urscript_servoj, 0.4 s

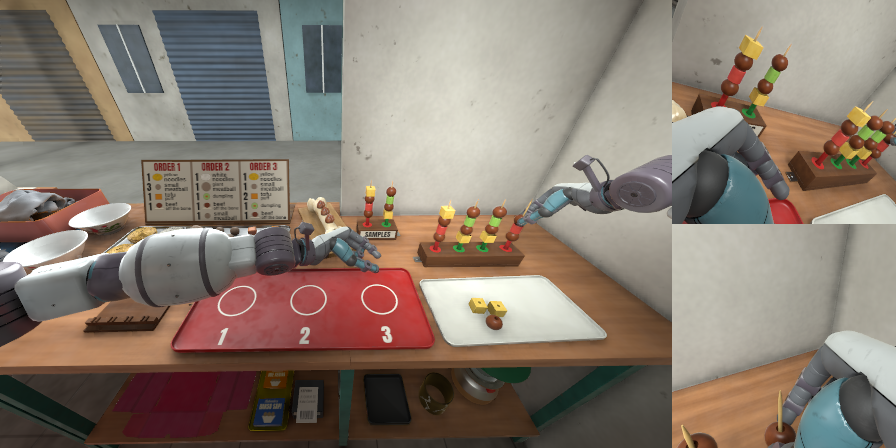R joints 116 68 -82 94 68 -50 73, 870 -426 164, 25 44 -86, 87 -49 1, 8, tips 22 39 153, 24 78 155, 9 55 78. L joints 95 56 -79 120 48 -22 100, 680 -5 107, -7 -89 -44, -100 6 3, 16, tips 21 -32 153, 23 -83 155, 8 -54 92. Torso joints 379. Base. Head 10 34. Camera 241 15 508, 82 14 -56, 17 -98 0
servoj([2.0175, 1.1932, -1.4339, 1.6492, 1.1784, -0.8716, 1.2684]) # right
rq_move(238) # right
set_thumb([0.022, 0.039, 0.153]) # right
set_index([0.024, 0.078, 0.155]) # right
set_middle([0.009, 0.055, 0.078]) # right
servoj([1.6554, 0.9770, -1.3713, 2.1031, 0.8400, -0.3805, 1.7541]) # left
rq_move(221) # left
set_thumb([0.021, -0.032, 0.153]) # left
set_index([0.023, -0.083, 0.155]) # left
set_middle([0.008, -0.054, 0.092]) # left
set_torso([0.379])
set_base([0.000, 0.000, 0.0000])
set_head([0.1736, 0.5924])

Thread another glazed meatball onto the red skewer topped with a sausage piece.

servoj([2.0237, 1.1930, -1.4448, 1.6488, 1.1799, -0.8702, 1.2693]) # right
rq_move(232) # right
set_thumb([0.022, 0.036, 0.153]) # right
set_index([0.024, 0.079, 0.154]) # right
servoj([1.6525, 0.9764, -1.3720, 2.1015, 0.8383, -0.3787, 1.7539]) # left
set_thumb([0.021, -0.033, 0.153]) # left
set_index([0.023, -0.082, 0.155]) # left
set_torso([0.380])
set_base([0.000, 0.000, -0.0001])
